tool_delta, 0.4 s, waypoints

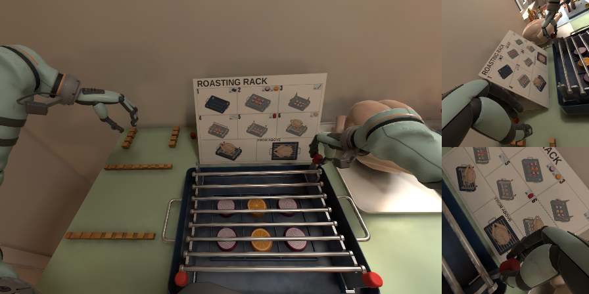R 252 405 304, 0 100 -1, -24 1 97, 16, tips 12 24 105, 18 53 106, 3 54 105. L -259 283 338, 17 98 -10, -81 8 -58, 20, tips 13 -23 105, 18 -55 105, 3 -56 106. Base. Head 16 37. Camera 534, -4 75 66, 100 6 0

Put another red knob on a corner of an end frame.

R500500496500500500504t500498500i500502500m500502498 L466451550504505480516t500508500i500492500m500492500 B500500500
